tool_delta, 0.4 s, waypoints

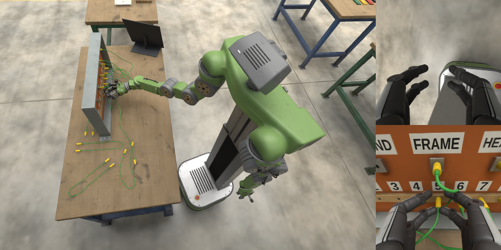R -477 1167 894, -93 33 -17, -18 0 98, 22, tips 18 -19 146, 18 19 147, -18 8 143, -18 -10 143. L 558 1541 300, 30 96 0, -88 27 -39, 40, tips 18 28 147, 18 -28 147, -18 -28 147, -18 28 147. Base. Camera 2112, 7 87 49, 100 -8 0

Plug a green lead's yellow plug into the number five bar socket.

R499500499500501500503t500498500i500502500m500513504r500488503 L500499501499500500501t500500500i500500500m500500500r500500500
